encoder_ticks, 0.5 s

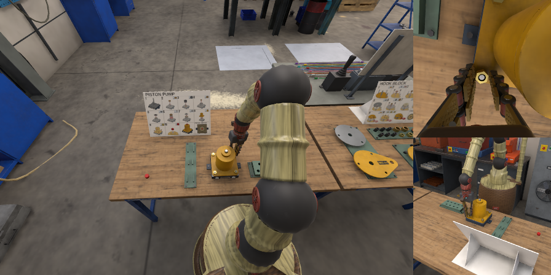R joints 27 11 38 100 5 34 157, 465 -202 907, -2 6 -100, 13 99 6, 23. Torso joints 252. Base. Camera 46 159 1737, 56 -25 -79, -40 -92 0
2351,2175,2478,3185,2103,2433,3830,23,252,0,0,2048

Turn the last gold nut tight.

2353,2170,2491,3174,2105,2437,3081,25,252,0,0,2048
